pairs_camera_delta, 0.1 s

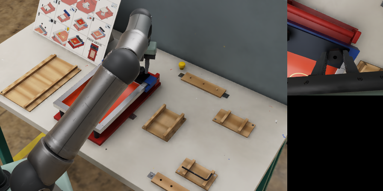R -11 -99 1524, -1 70 71, 99 10 -9, 35. Base. Camera 1121, 0 -70 -71

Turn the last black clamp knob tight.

position x=-1 y=-1 z=+1 rotation rx=-0.1 ry=+20.0 rz=+20.3 grip=-10 | base forward=+0 left=+0 turn_left=+0.0
